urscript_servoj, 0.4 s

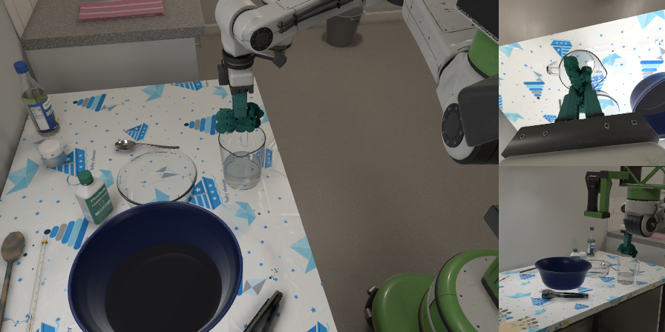R joints 99 103 -97 118 99 -78 17, 649 -367 237, 0 0 -100, 0 100 0, 16. Torso joints 403. Camera 759 392 820, -12 -69 -71, -99 17 1
servoj([1.7296, 1.7975, -1.6853, 2.0542, 1.7223, -1.3652, 0.2980])
rq_move(212)
set_torso([0.403])

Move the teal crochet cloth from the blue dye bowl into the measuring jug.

servoj([1.7319, 1.7762, -1.7082, 2.0596, 1.6910, -1.3538, 0.3030])
rq_move(232)
